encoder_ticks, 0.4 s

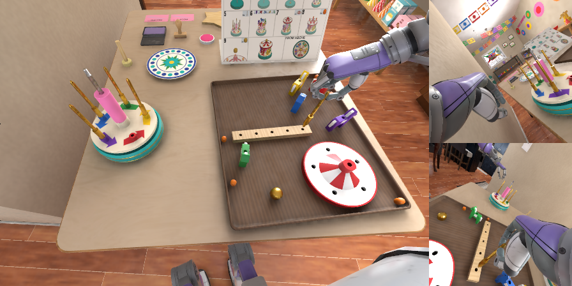R joints 106 98 -83 105 130 -61 -71, 395 -378 881, 4 9 -100, 43 90 10, 0, tips 18 35 106, 19 53 108, 6 45 64, -11 42 56. L joints 96 95 -79 108 148 -16 -66, 518 362 909, 43 -24 -87, -76 42 -50, 10, tips 15 -34 125, 21 -60 126, 4 -59 125, -12 -60 122. Torso joints 339. Base. Head -18 59. Camera 175 -21 1203, 48 -16 -86, -31 -95 0
3255,3160,1109,3248,3527,1354,1245,0,18,35,106,19,53,108,6,45,64,-11,42,56,3137,3125,1146,3277,3730,1864,1298,10,15,-34,125,21,-60,126,4,-59,125,-12,-60,122,339,0,0,2048,1841,2723

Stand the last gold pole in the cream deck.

3244,3100,1154,3364,3430,1424,1433,0,18,39,105,19,50,106,6,45,64,-11,43,56,3137,3125,1146,3277,3730,1865,1298,10,15,-34,124,21,-60,126,4,-60,125,-12,-61,122,339,0,0,2048,1841,2723
